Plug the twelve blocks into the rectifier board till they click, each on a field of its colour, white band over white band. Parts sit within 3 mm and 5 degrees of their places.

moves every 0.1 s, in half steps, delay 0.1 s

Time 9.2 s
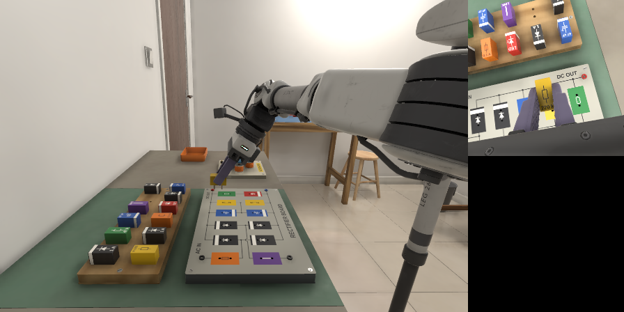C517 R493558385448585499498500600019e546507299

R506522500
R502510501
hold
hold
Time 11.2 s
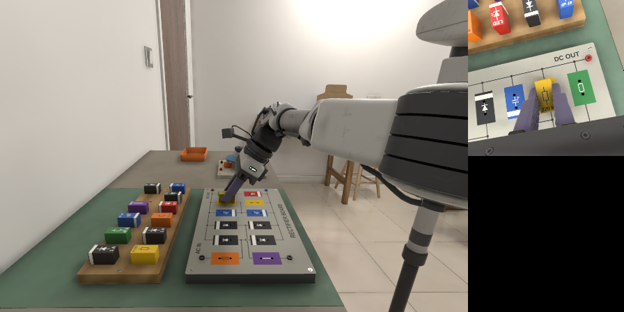C517 R496569385448585499498500600019e545512298

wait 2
R502512499499500498500
R502522499499500496500
R502538499500500494500
R502550499500500492500
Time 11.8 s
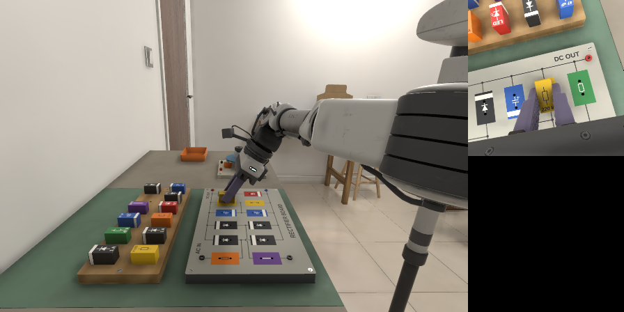C517 R496569385448585499498500600019e545512298

R502554499
R502548499
R502522499499500498500
R502500499500500500500
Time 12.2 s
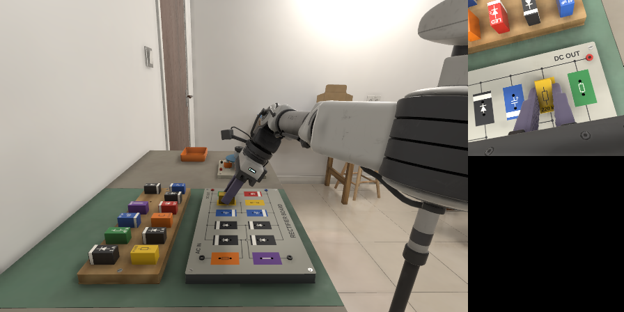C517 R496570385449586499498500600019e545513298

R502496499499500502500
hold
hold
R500500500500500500500
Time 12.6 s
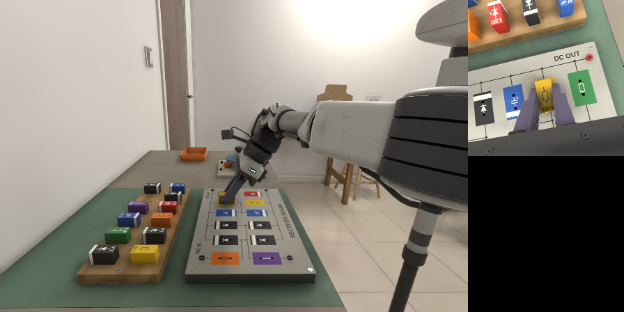C517 R496570385448586499498500600019e545512298

hold
hold
hold
R500500500500500500518
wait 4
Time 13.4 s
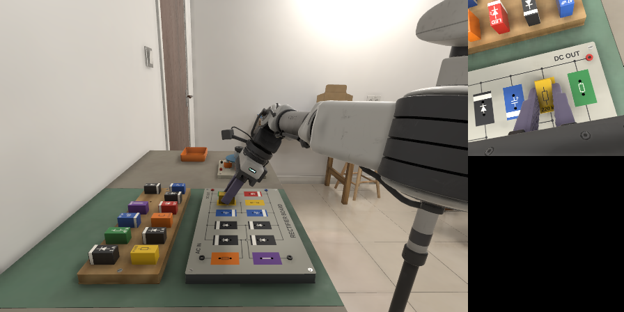C517 R496570385448586499498500600019e545512298

hold
R500498500
R502480499
R501456498
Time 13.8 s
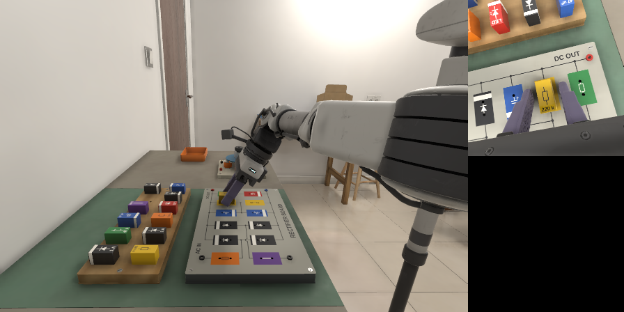C517 R496570385448586499498500600037e545512298

R488446493499498490500
R469450486499498475500
R444468478501500466500
R424486472500500465500
